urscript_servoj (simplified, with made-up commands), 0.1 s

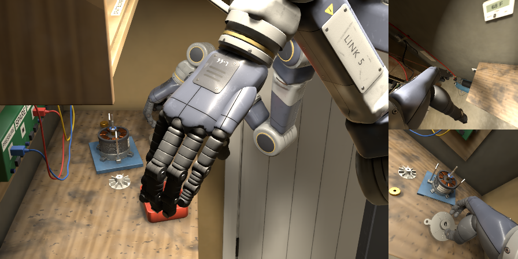R joints 90 21 -21 103 29 -91 -30, 287 -560 932, -1 1 -100, 87 -49 -1, 38, tips 15 20 124, 23 73 125, 7 73 125, -10 40 66, -21 39 59. L joints 23 104 -28 51 33 -109 27, 626 279 1353, 4 -8 -100, -93 -36 -1, 96, tips 15 12 123, 21 -106 124, 4 -106 125, -13 -107 122, -28 -104 102. Torso joints 632. Base. Camera 850 722 1678, -40 -78 -48, -89 46 0
right: servoj([1.5650, 0.3595, -0.3733, 1.7970, 0.5082, -1.5841, -0.5150])
right: rq_move(154)
right: set_thumb([0.015, 0.020, 0.124])
right: set_index([0.023, 0.073, 0.125])
right: set_middle([0.007, 0.073, 0.125])
right: set_ring([-0.010, 0.040, 0.066])
right: set_little([-0.021, 0.039, 0.059])
left: servoj([0.3938, 1.8127, -0.4972, 0.8832, 0.5767, -1.9096, 0.4770])
left: rq_move(0)
left: set_thumb([0.015, 0.012, 0.123])
left: set_index([0.021, -0.106, 0.124])
left: set_middle([0.004, -0.106, 0.125])
left: set_ring([-0.013, -0.107, 0.122])
left: set_little([-0.028, -0.104, 0.102])
set_torso([0.632])
set_base([0.000, 0.000, 0.0000])

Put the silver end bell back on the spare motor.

right: servoj([1.5688, 0.3426, -0.3735, 1.7912, 0.5038, -1.5663, -0.5297])
right: rq_move(152)
right: set_middle([0.006, 0.073, 0.125])
right: set_ring([-0.010, 0.041, 0.066])
set_base([0.000, 0.000, -0.0001])
